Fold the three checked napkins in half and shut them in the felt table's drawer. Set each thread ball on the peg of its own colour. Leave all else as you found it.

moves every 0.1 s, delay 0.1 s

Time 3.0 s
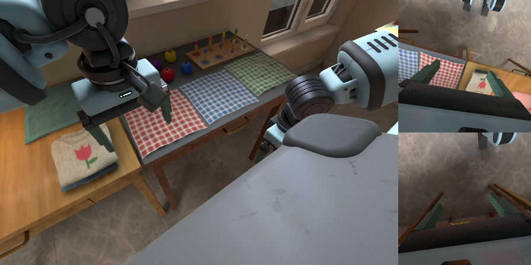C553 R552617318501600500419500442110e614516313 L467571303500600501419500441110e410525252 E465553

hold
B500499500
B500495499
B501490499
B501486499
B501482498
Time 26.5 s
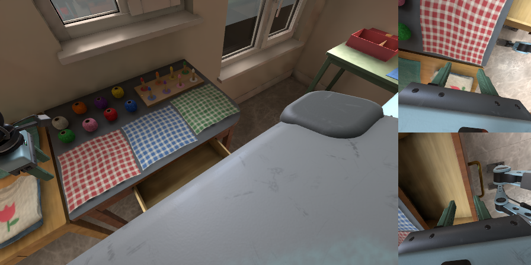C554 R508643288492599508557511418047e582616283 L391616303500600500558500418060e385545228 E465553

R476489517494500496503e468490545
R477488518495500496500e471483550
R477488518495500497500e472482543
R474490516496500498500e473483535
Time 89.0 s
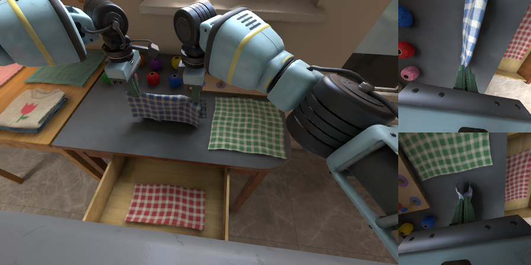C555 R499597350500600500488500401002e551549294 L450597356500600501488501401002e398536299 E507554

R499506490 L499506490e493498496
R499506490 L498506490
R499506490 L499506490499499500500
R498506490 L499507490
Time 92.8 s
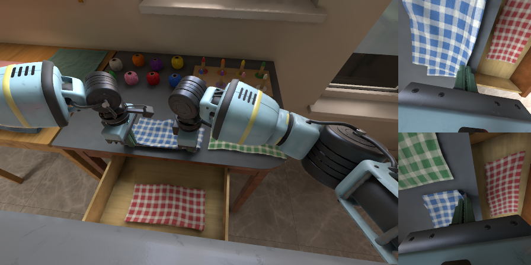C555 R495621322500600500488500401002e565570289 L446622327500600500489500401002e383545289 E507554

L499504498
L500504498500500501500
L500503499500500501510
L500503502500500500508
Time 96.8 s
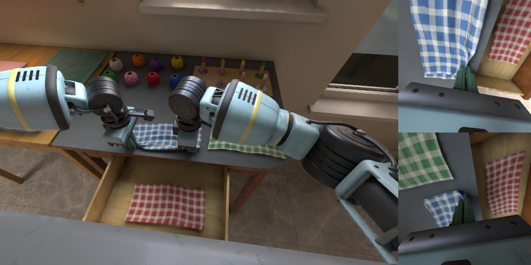C555 R495621322500600500488500401002e565570289 L446625327500600501489501401003e384546289 E507554

L499502498
hold
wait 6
R500499500 L500500499
R500497500 L500498499
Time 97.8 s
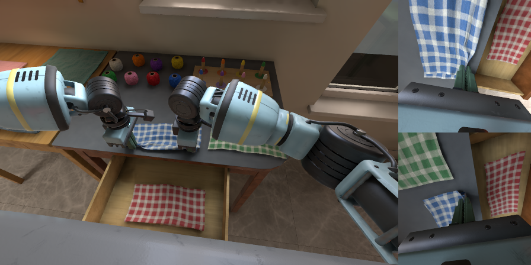C555 R495621322500600500488500401002e565570289 L446625326500600500489500401003e383546289 E507554

R500494500 L500494500
R500491499501500500500 L500490501
R500487499 L500487501
R501484499 L500484501
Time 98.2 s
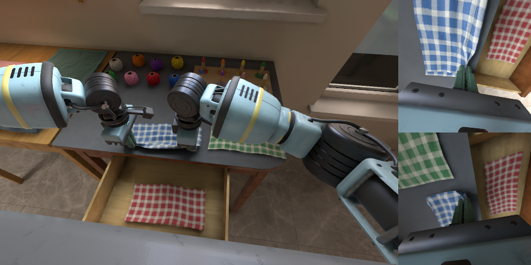C555 R495617322500600501488501401002e566569290 L446621326500600500489500401003e383544289 E507554

R501483499 L500483501
R501484499 L500483501499500500500
R500484499 L501482500
R500484498 L501483499
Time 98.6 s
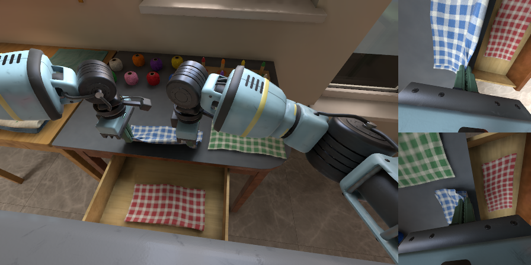C555 R496610321500600501488500401002e566565291 L446613327500600499489499401003e382541288 E507554

R501484498e502490503 L500483499
R501484498 L500483498
R501483498 L501483498
R501484498e502486504 L501483498
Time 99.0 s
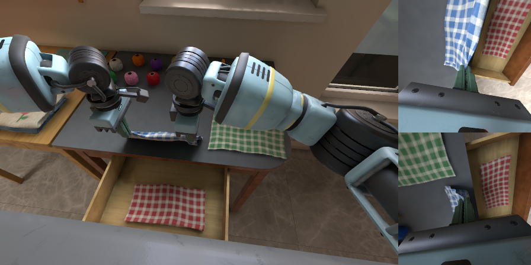C555 R496603320500600500488500401002e567562292 L447605326500600500489500401003e382538288 E507554

R501484498e504480505 L501483498
R501485497500499500500e504485503 L501483498
R502487495e504489502 L501484497
R503490493e505489502 L502487495
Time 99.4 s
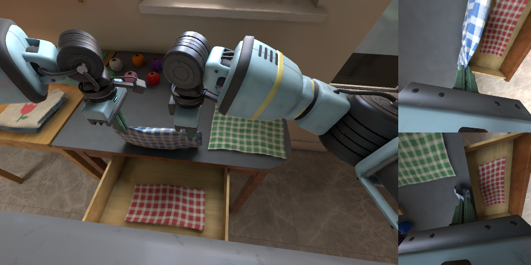C555 R496596319500600501489501401002e569555293 L447598325500600500489500401003e381535287 E507554

R503494491e508489501 L503490492
R504496488e509493500 L504493490
R505498486e509498499 L504496487
R506500486 L505499485
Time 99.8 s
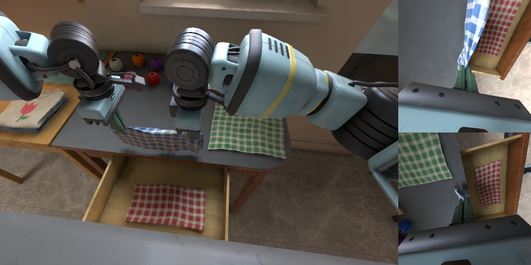C555 R498594314500600501489501401002e572552294 L449594321500600500489500401003e381534286 E507554

R506501486 L505500485
R505502486 L505501485
R505505488 L505504487
R504508491 L504507489e502498501
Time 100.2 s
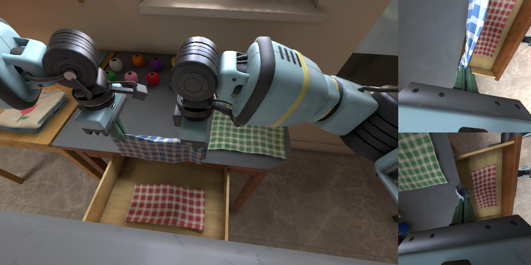C555 R501595308500600501489501401002e576554293 L451595314500600500489500401003e380534286 E507554

R503511494 L503510492e501501501
R502514496 L502513495e501505501
R501516497 L501516496
R501515499 L501516498
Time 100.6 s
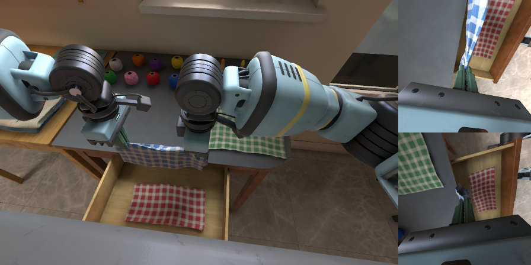C555 R501601306500600501489501401002e577556292 L452600312500600500489500401003e381536287 E507554

R501517498 L501518498
R501516498 L501517498
R501513499 L501514498
R501510499 L501510499
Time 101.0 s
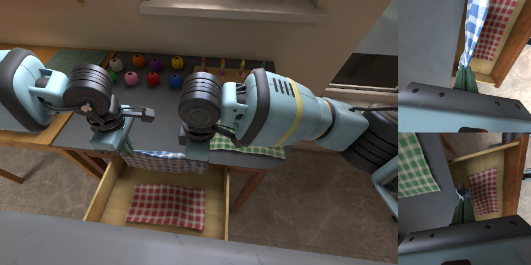C555 R502608306500600501489501401002e578561291 L453608311500600499489499401003e381540287 E507554

R501507499 L501507499
R500504500 L500505499
L500502500
hold
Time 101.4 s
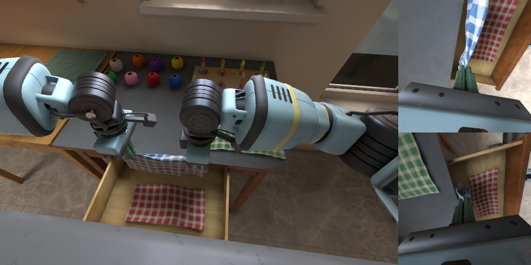C555 R502610305500600501489500401002e578562291 L453611310500600499489499401003e381541287 E507554

R500500500
hold
hold
hold
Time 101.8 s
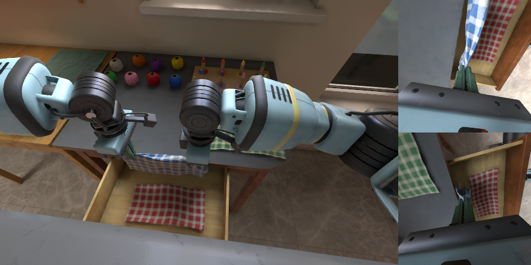C555 R502610305500600501489501401002e578562291 L453611311500600499489499401003e381541287 E507554

R500501500 L500501500
R500502500 L500502500
R500504500 L500504500
R500506500 L500506501
R500509500 L500509501
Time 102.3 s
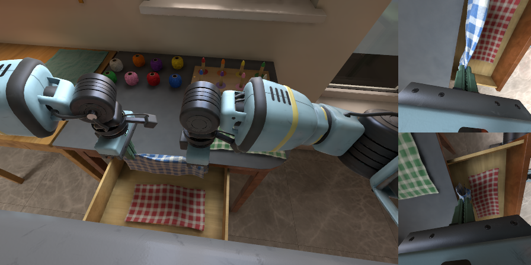C555 R502612305500600501489501401002e578563290 L453612311500600500489500401003e382542288 E507554

R500511500 L500511500
R501511500 L500511500
R501511501 L500511501
R500511501 L500511501
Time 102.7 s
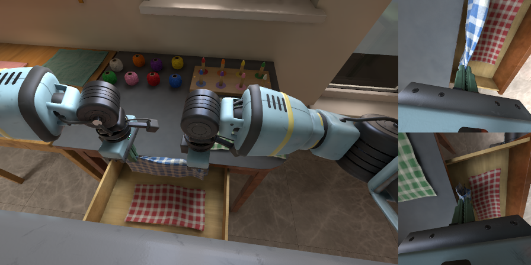C555 R502617306500600501489501401002e578565289 L453617311500600499489499401003e382544288 E507554

R500511500 L500511501e502502502
R500511500500501500500 L500510501
R500511500 L500510500
R500510500 L500510500
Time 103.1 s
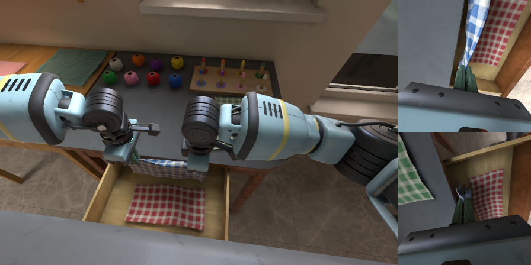C555 R502621305500600500488500401002e578568289 L453621311500600499489499401003e383545289 E507554

R500510499 L500510499
R500509498499500500500 L500510497
R500508496 L500509496501500500500
R499507494 L499507494
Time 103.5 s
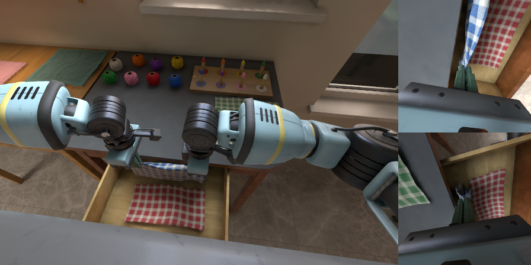C555 R502625305500600499488499401002e578570288 L453626310500600500489500401003e383547289 E507554

R499506492 L499505492
R499505491e500501500 L499505492
R499505491 L499505491
R499505491 L498505490
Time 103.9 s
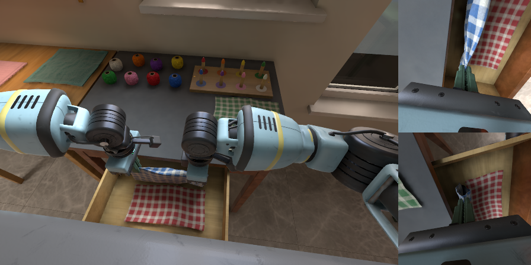C555 R502628301500600500488500401002e578571287 L453628306500600500489500401003e382549288 E507554

R499505490 L498505490
R499505490 L499505490
R499506490 L499505491
R499506491 L499506491
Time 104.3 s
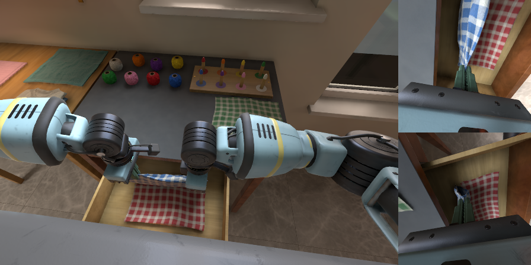C555 R501630296500600500488500401002e578573286 L452630302500600500489500401003e381550286 E507554

R499506492 L499507491
R499507492 L499507492e500500500
R499507491 L499507492
R499507491 L499507492
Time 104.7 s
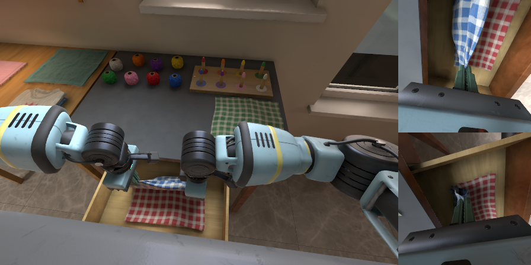C555 R501633293500600500488500401002e578575285 L452633298500600500489500401003e381551286 E507554

R499508492 L498507492
R499508493 L498507492
R499507492 L499508492
R499507491 L499508492
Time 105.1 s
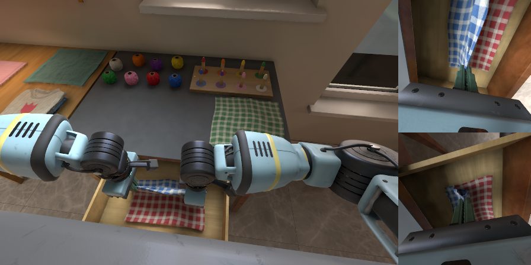C555 R500636289500600500488500401002e578577284 L451637295500600500489500401003e381553285 E507554

R499508492 L499507492
R499508492 L499507492
R499507492 L499507492
R499507492 L499507492
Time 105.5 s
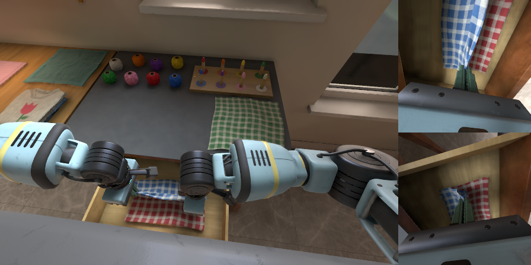C555 R500640285500600500488500401002e577580283 L451640291500600500489500401003e380555284 E507554

R499507492 L499507492
R499507492 L498507492
R499507491 L498507491
R499507491 L499507491
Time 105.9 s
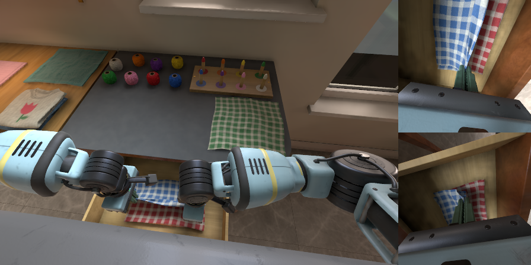C555 R500643282500600500488500401002e577582282 L450643287500600500489500401003e380557283 E507554

R499506491 L499506492
R499506491 L499506491
R499506491e498501499 L499506491
R499505492 L499505493
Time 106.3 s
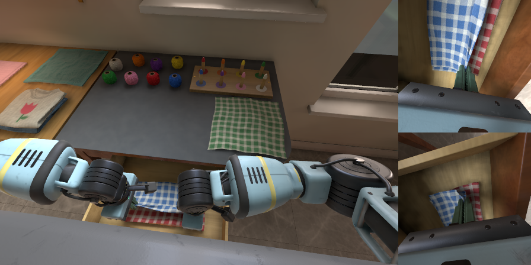C555 R499646278500600500488500401002e576584281 L450646283500600500489500401003e380559282 E507554

R499503495 L499504494
R500503496 L499503496
R500502498 L499502498500500501500
R500501499
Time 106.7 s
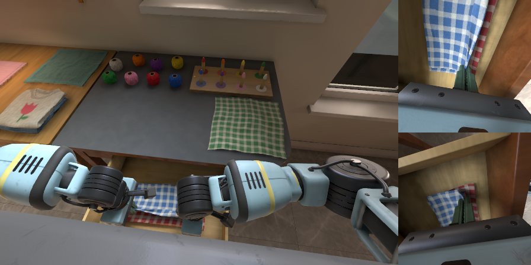C555 R499647276500600500488500401002e576585280 L450647282500600500489500401003e380561282 E507554

L500500500
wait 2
L500500499
R500501499
R500501497 L500501497
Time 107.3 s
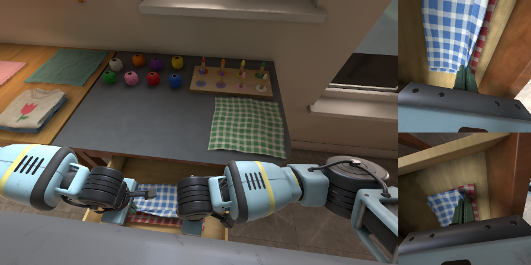C555 R499647276500600500488500401002e576585280 L450647281499600500489500401003e380561282 E507554

R500501496 L500502496500500499500
R500501497 L500502497
L500501498
hold
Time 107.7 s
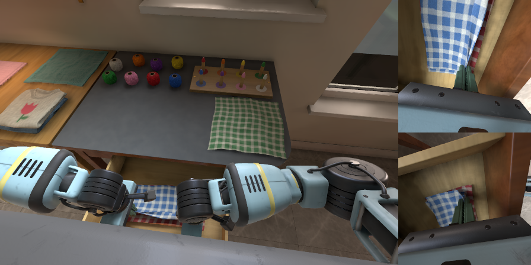C555 R499648275500600500488500401002e576585280 L450648280500600500488500401003e379561281 E507554

R500500500
hold
hold
R500500500500500499522 L500500500499500500521
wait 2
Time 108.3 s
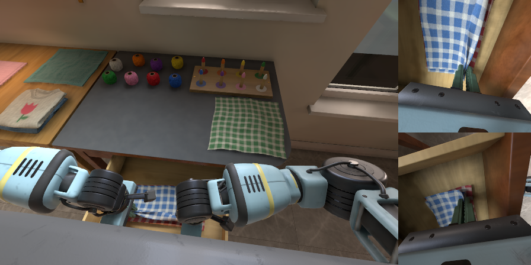C555 R499648274501600500488500401017e575585280 L450648280500600499489499401023e379561281 E507554

hold
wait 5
R500499500 L500498500
R500496500 L500496501
R500491501 L500492501
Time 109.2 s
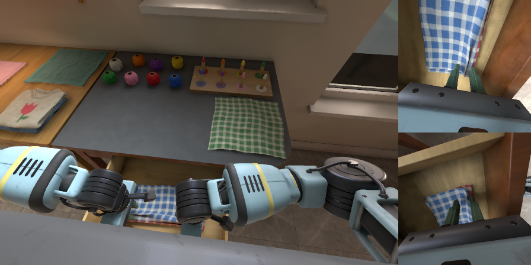C555 R499647274501600500488500401024e575585280 L450647280500600500488500401024e379561281 E507554

R500488501500499501500 L500488501501500500500
R500484501 L500483502e498489502
R501481502500500500503 L501480503500500500503
R501480506 L502480505
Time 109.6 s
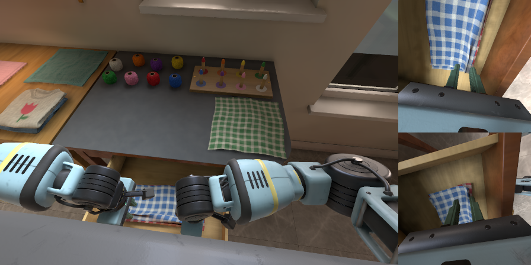C555 R499641275500600500489500401026e576582282 L450641281500600501488501401024e378557282 E507554

R502481508 L502481508
R504482510500500501500 L503482511
R505484513500500501506 L505483513500500501506
R505485515 L506484514
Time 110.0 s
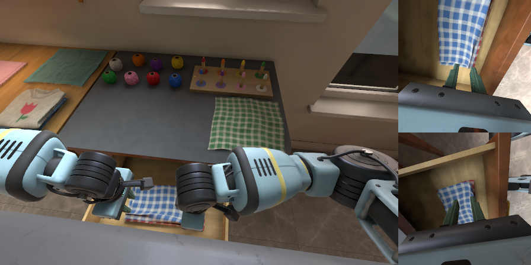C555 R500633279499600500489500401033e578578284 L451633285500600500489500401033e379552283 E507554

R505485515500500499503 L506485514500500500503
R505484514 L505485514
R506484514500500500503 L505485514500500500503
R506484515 L506484515
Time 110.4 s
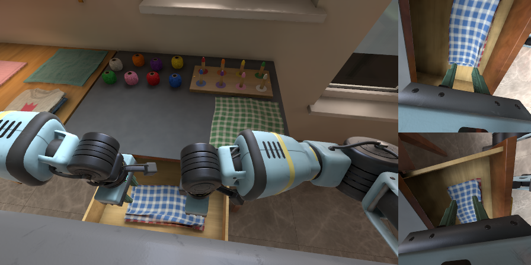C555 R502626285500600500489500401039e580573286 L453626291500600500489500401039e380549285 E507554

R506485515500500500503 L506484514500500500504
R505485515e505486504 L505484514e505488506
R505486514 L505485514
R504487512 L505488512
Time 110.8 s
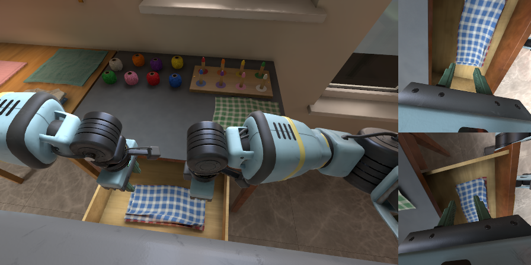C555 R505619292500600500489500401042e582568287 L456618297500600500489500401043e382544288 E507554

R504490508500500500503 L504491509
R502493506 L502493506
R501496504 L501496504500500500503
hold
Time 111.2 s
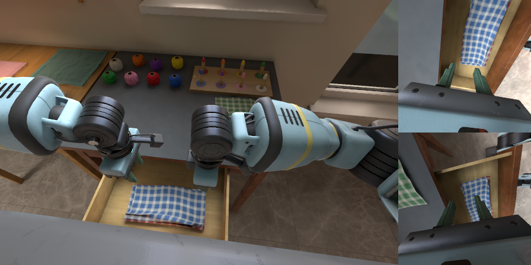C555 R506615296500600500489500401045e583566288 L457615301500600500489500401043e383543289 E507554

L500499501
hold
R500500500 L500500500
hold
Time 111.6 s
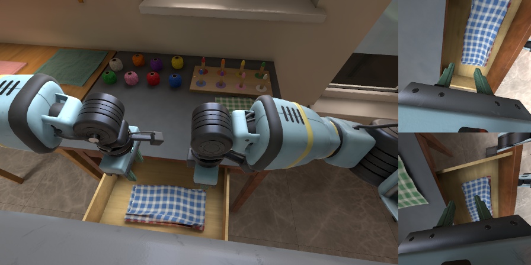C555 R506615296500600500489500401045e583566288 L457615302500600500489500401046e383543289 E507554

hold
R502500502 L502500501
R505500504 L505500504
R510500507 L509500507
R514500510 L514499510
R519499514 L519499515500501500500
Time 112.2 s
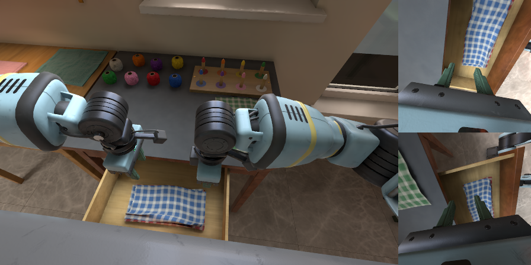C555 R509615298500600500489500401045e587565287 L460615304500600500489500401046e387543292 E507554

R523499517 L523499518
R525499518500501500500 L525500518
R525499518 L525500518
R525499518 L524499519e526497514
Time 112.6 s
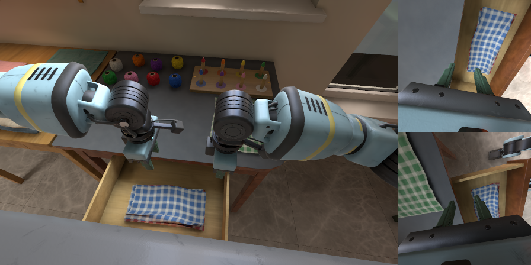C555 R519615306499600500488500401045e595564285 L470614312500600500488500401046e398544299 E507554

R524499518 L524499519
R524499519 L525499519500501499500
R525499519501501500500 L525498519
R525499518e514492494 L524499519
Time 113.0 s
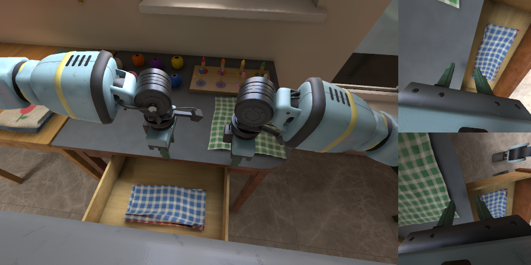C555 R530614314499600500488500401045e602562282 L481614320500600500487500401046e409543304 E507554

R525499518 L524499519
R524500518 L525499519501501500500
R524500518500501499500 L525499518
R525499519 L525499518
